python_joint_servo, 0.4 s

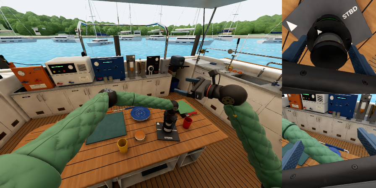R joints 21 43 2 142 -119 61 -4, 630 -239 568, 76 63 -16, 65 -72 25, 110. L joints 82 0 -107 76 86 -72 -156, 739 -257 118, -1 1 -100, -81 -58 0, 85. Torso joints 792. Camera 154 -6 812, 84 0 -54, 0 -100 0
right.servo_j([0.370, 0.746, 0.027, 2.481, -2.081, 1.066, -0.068])
right.gripper.move(0.110)
left.servo_j([1.426, -0.008, -1.866, 1.334, 1.495, -1.257, -2.717])
left.gripper.move(0.085)
torso.move(0.792)

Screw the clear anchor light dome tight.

left.servo_j([1.434, -0.004, -1.858, 1.343, 1.499, -1.266, -2.719])
